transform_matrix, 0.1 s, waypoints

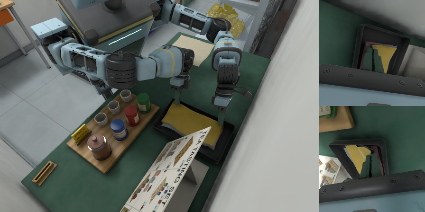R 442 55 49, 26 -39 -88, -25 86 -45, 2. L 649 111 49, 36 -36 -86, 25 -85 46, 2. Base. Camera 833 -353 729, -49 38 -78, 65 76 -4
right matrix: -0.933 -0.250 0.260 0.442 -0.339 0.856 -0.391 0.055 -0.125 -0.453 -0.883 0.049; gripper: 0.002
left matrix: 0.900 0.247 0.360 0.649 0.377 -0.855 -0.356 0.111 0.220 0.456 -0.862 0.049; gripper: 0.002
base: 0.000 0.000 0.000

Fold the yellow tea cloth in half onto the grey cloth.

right matrix: -0.933 -0.249 0.261 0.442 -0.338 0.856 -0.392 0.055 -0.126 -0.454 -0.882 0.049; gripper: 0.000
left matrix: 0.900 0.246 0.360 0.651 0.377 -0.855 -0.357 0.110 0.220 0.457 -0.862 0.051; gripper: 0.000
